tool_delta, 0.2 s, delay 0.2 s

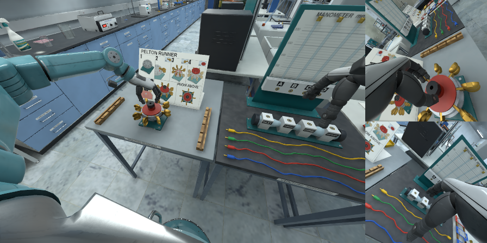R 354 219 250, 0 100 0, 34 0 94, 96, tips 15 -12 123, 21 106 124, 4 106 125. L -160 379 485, 0 100 0, -98 0 -21, 45, tips 15 -16 125, 21 -77 126, 4 -77 125. Base. Camera 1366, 0 74 68, 100 0 0

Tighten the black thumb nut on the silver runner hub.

R500500500t500500500 L524513448500501500511t500506500i500494500m500494500 B500500500
